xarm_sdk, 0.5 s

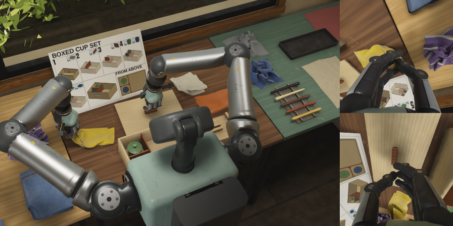R 569 -119 105, 21 3 -98, -97 -11 -21, 0, tips 0 -7 145, 23 2 146, 0 7 148, -23 2 146. L 554 240 114, 4 -3 -100, 52 86 0, 0, tips 0 7 145, 23 4 144, 0 -10 149, -23 4 145. Base. Camera -522 378 1554, 55 -30 -78, -42 -91 5
right.set_servo_cartesian([568.6, -118.6, 104.8, -167.8, 0.2, -83.6])
right.set_gripper_position(0)
right.move_thumb(0.0, -6.8, 144.8)
right.move_index(23.0, 2.3, 146.3)
right.move_middle(0.0, 7.5, 148.0)
right.move_ring(-23.0, 2.4, 146.2)
left.set_servo_cartesian([553.7, 240.1, 114.4, -179.8, 3.1, 148.9])
left.set_gripper_position(0)
left.move_thumb(0.0, 6.6, 145.0)
left.move_index(23.0, 4.4, 144.4)
left.move_middle(0.0, -9.5, 149.0)
left.move_ring(-23.0, 4.3, 144.8)
base.move(0.0, 0.0, 0.0)

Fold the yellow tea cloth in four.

right.set_servo_cartesian([568.6, -118.5, 104.8, -167.8, 0.2, -83.6])
right.move_thumb(0.0, -4.1, 144.0)
right.move_index(23.0, 2.1, 146.4)
right.move_middle(0.0, 4.4, 146.5)
right.move_ring(-23.0, 2.3, 146.2)
left.set_servo_cartesian([556.0, 238.9, 117.7, -179.6, 2.6, 153.1])
left.set_gripper_position(3)
left.move_thumb(0.0, -2.2, 141.0)
left.move_index(23.0, 4.2, 145.0)
left.move_middle(0.0, 1.8, 144.7)
left.move_ring(-23.0, 4.1, 145.2)
base.move(0.0, 0.2, 0.0)
